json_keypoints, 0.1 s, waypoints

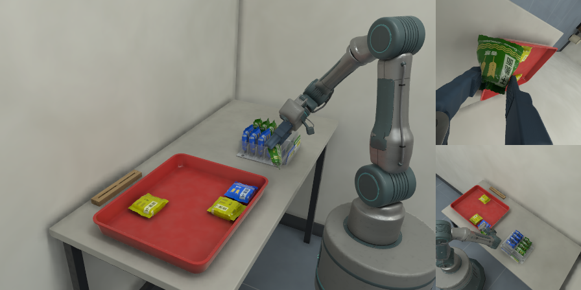R 417 -44 166, 35 68 -65, -18 72 67, 46. Base. Camera -46 1041 770, 47 -75 -46, -84 -54 2
{"arm": {"points": [375.5, -126.1, 243.6, 423.0, -68.3, 144.2, 410.9, -20.5, 188.1]}, "base": [0.0, 0.0, 0.000]}

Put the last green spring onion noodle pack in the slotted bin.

{"arm": {"points": [335.6, -203.9, 249.4, 417.4, -172.2, 161.1, 401.8, -116.0, 191.2]}, "base": [-0.3, 0.0, -0.001]}
